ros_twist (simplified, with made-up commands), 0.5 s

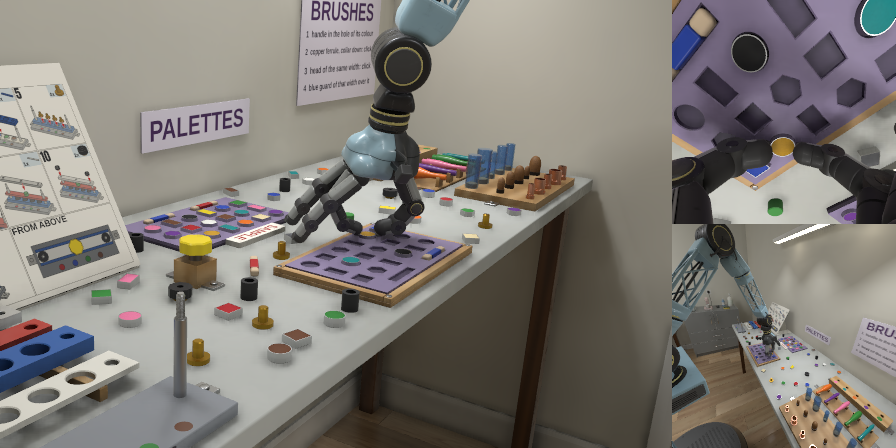R 658 24 18, 12 -11 -99, 89 45 6, 19, tips 0 -23 157, 30 116 164, 0 19 160, -30 116 164. Camera 489 1177 375, 18 -94 -29, -98 -21 6

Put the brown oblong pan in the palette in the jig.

twist: {linear: {x: 0.061, y: -0.041, z: 0.043}, angular: {x: 0.01, y: -0.03, z: 0.17}}
gripper: {position: 0.028}
thumb: {thumb_x: 0.000, thumb_y: -0.006, thumb_z: 0.000}
index: {index_x: 0.000, index_y: 0.016, index_z: -0.012}
middle: {middle_x: 0.000, middle_y: 0.010, middle_z: 0.000}
ring: {ring_x: 0.000, ring_y: 0.016, ring_z: -0.012}
